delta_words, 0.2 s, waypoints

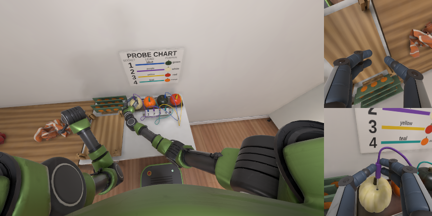R -226 682 527, 16 4 99, 98 -11 -15, 6, tips 0 -11 144, 12 12 146, -12 12 147. L -526 657 267, -20 98 -2, -92 -18 36, 26, tips 0 22 145, 12 -21 147, -12 -21 147. Base. Camera 1701, 0 84 54, 100 0 0

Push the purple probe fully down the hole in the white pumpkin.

R down 3 close 6t500510496i500493497m500490496 L right 0t500500501i500500500m500500500 B500500500
